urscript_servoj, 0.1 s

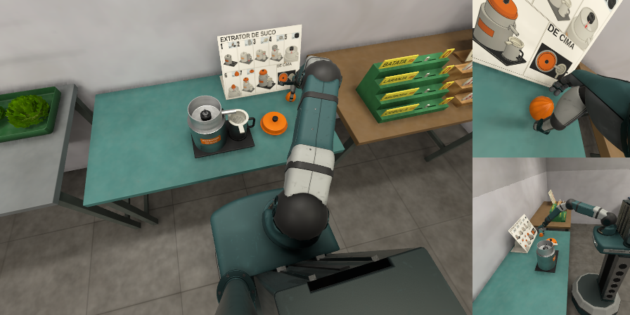R joints 28 72 63 9 0, 706 -330 37, 0 0 -100, 88 -47 -1, 73, tips 15 3 124, 21 92 125, 5 91 125. Torso joints 676. Base. Head -14 63. Camera 2 157 848, 44 -11 -89, -25 -97 0
servoj([0.4928, 1.2556, 1.0964, 0.1494, 0.0025])
rq_move(61)
set_thumb([0.015, 0.003, 0.124])
set_index([0.021, 0.092, 0.125])
set_middle([0.005, 0.091, 0.125])
set_torso([0.676])
set_base([0.000, 0.000, 0.0000])
set_head([-0.2480, 1.0981])

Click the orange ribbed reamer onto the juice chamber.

servoj([0.4933, 1.3017, 1.0683, 0.1294, 0.0022])
rq_move(88)
set_thumb([0.015, 0.009, 0.124])
set_index([0.021, 0.087, 0.125])
set_middle([0.005, 0.086, 0.125])
